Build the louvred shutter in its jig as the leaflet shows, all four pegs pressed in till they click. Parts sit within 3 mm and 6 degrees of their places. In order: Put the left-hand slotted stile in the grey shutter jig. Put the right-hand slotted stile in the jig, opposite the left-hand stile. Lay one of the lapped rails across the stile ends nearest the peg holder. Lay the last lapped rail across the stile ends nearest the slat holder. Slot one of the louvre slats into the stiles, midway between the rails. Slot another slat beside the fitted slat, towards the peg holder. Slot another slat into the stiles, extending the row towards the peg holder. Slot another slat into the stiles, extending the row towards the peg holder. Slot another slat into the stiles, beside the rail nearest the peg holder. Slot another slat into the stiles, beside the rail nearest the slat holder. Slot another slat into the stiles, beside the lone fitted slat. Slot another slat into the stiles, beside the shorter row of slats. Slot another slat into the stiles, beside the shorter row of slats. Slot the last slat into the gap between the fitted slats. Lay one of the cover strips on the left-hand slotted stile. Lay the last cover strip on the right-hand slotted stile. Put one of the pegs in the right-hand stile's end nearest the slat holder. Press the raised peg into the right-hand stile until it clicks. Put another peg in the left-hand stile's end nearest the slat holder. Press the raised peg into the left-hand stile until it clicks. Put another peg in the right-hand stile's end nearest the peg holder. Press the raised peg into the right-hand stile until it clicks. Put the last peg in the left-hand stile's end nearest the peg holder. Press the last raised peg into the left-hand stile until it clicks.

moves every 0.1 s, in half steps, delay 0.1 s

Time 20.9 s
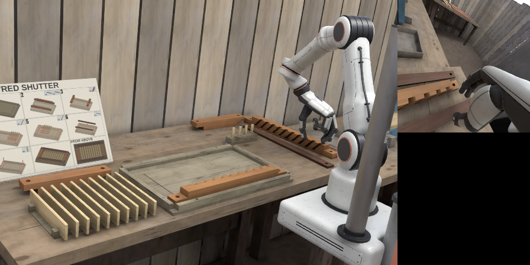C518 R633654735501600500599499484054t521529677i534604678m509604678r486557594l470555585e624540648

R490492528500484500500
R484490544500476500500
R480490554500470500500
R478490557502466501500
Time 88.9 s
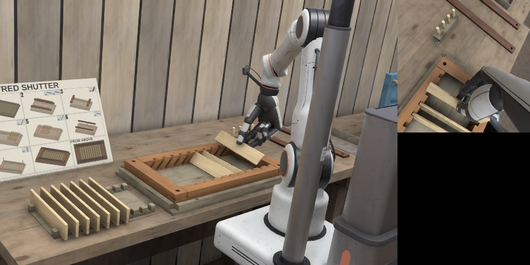C518 R557648681447576463558565549004t521553677i533577679m509579678r486561579l469560572e583533592

R498498499501502498500
hold
R500498497501500498500
R500500497504502495500
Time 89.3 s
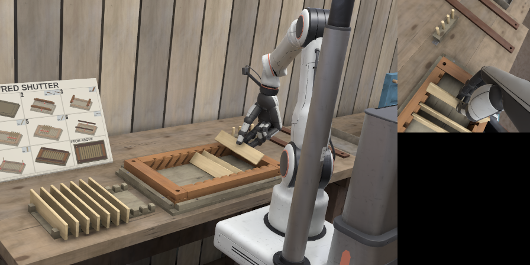C518 R557648681447577463559564549004t521553677i533577679m509579678r486561579l469560572e583533591

R500500494505506494500
R500500494505506494500
R500502494504504493500
R495508493
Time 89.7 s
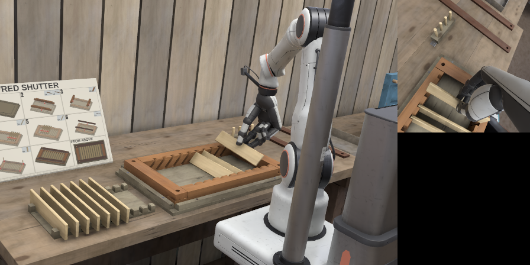C518 R557649681449580468563560549004t521553677i533577679m509579678r486561579l469560572e583532589

R492510494
R491512492
R495510490
R500508487
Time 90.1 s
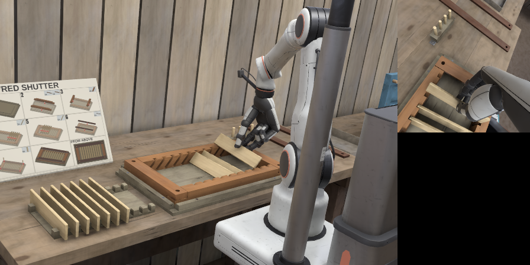C518 R555651680451581468564559549004t521553677i533577679m509579678r486561579l469560572e582532588

R502506488
R498506493
R494508495
R492510491
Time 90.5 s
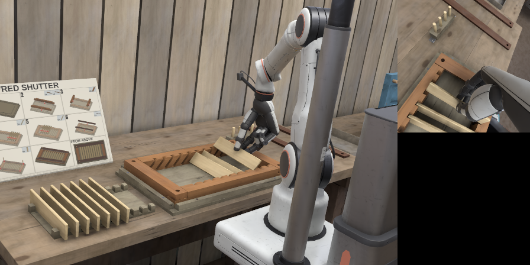C518 R555653678450581468564559549004t521553677i533578679m509579678r486561579l469560572e582532588

R491510492498498499500
R488508498497496497500
R487510497495494496500
R487514494495496496500
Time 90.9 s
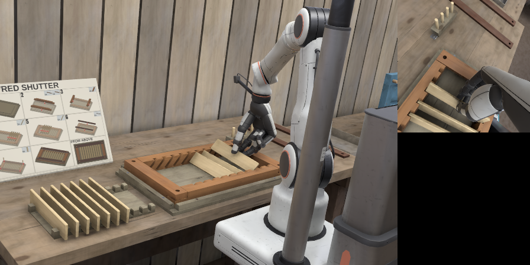C518 R553655677452581467564559549004t521553677i533577679m509579678r486561579l469560572e581533589

R485518490
R485518490500498500500
R488518490
R489516491
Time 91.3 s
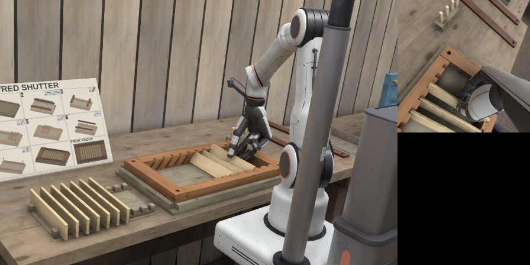C518 R549659675454581464564559550004t521553677i533577679m509579678r486561579l469560572e580533591

R494510492
hold
hold
hold
